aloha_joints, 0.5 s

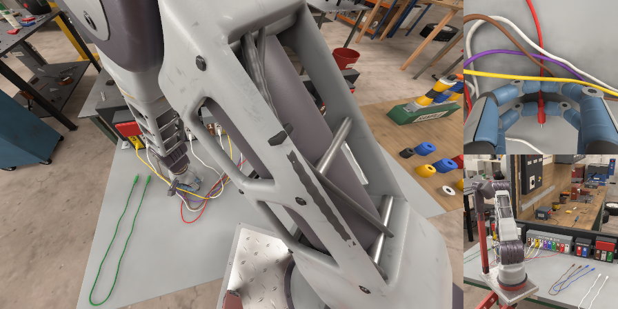R joints -66 44 116 -3 20 -24, 444 447 -1, 1 -1 -100, -6 100 -1, 0, tips 19 -6 130, 18 6 131, -18 11 129, -18 -10 129. Torso joints 484. Base. Head 16 55. Camera 242 210 594, 55 16 -82, 28 -96 0
[-1.158, 0.771, 2.022, -0.049, 0.351, -0.423, 0.00, 0.019, -0.006, 0.130, 0.018, 0.006, 0.131, -0.018, 0.011, 0.129, -0.018, -0.010, 0.129, 0.484, 0.000, 0.000, 0.000, 0.282, 0.962]

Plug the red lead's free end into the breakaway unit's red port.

[-1.077, 0.684, 1.977, -0.036, 0.481, -0.544, 0.00, 0.019, 0.012, 0.116, 0.018, -0.022, 0.107, -0.018, -0.015, 0.110, -0.018, 0.016, 0.109, 0.484, 0.000, 0.000, 0.000, 0.282, 0.962]
